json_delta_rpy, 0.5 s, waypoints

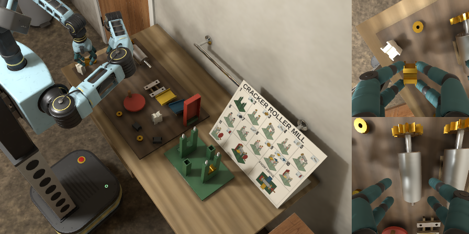R 506 49 916, -1 -1 -100, 98 -22 -1, 61, tips 19 -39 131, 19 39 131, -19 39 131, -19 -39 131. L 367 128 933, 0 -1 -100, 82 -57 0, 17, tips 19 16 130, 19 -17 130, -19 -16 130, -19 16 130. Base. Camera -143 -988 2119, 40 41 -82, 71 -71 -1

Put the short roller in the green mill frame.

{"right": {"position": {"x": 1.8, "y": 9.0, "z": -6.8}, "rotation": {"roll": 0.6, "pitch": -0.5, "yaw": 3.5}, "thumb": {"thumb_x": 0.0, "thumb_y": -0.8, "thumb_z": -0.1}, "index": {"index_x": 0.0, "index_y": 0.8, "index_z": -0.2}, "middle": {"middle_x": 0.0, "middle_y": 0.4, "middle_z": -0.2}, "ring": {"ring_x": 0.0, "ring_y": -0.9, "ring_z": -0.2}}, "left": {"position": {"x": -0.2, "y": -0.5, "z": 0.4}, "rotation": {"roll": 0.1, "pitch": 0.0, "yaw": 0.0}, "grip": 0.02, "thumb": {"thumb_x": 0.0, "thumb_y": -20.4, "thumb_z": -9.2}, "index": {"index_x": 0.0, "index_y": 34.6, "index_z": -21.7}, "middle": {"middle_x": 0.0, "middle_y": 33.9, "middle_z": -20.9}, "ring": {"ring_x": 0.0, "ring_y": -32.0, "ring_z": -19.0}}}
